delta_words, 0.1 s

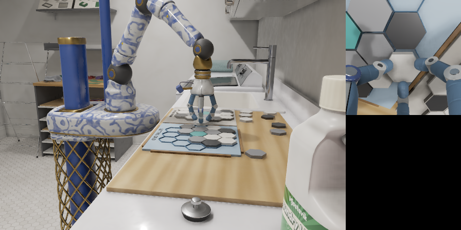R 108 271 1045, 0 100 0, 17 0 99, 36, tips 0 -26 146, 24 13 146, -23 13 146. Base. Camera 328, 0 24 97, 100 0 0

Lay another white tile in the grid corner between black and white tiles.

R away 3 tipaway 0 close 15t500513495i482490491m519490491 B500500500
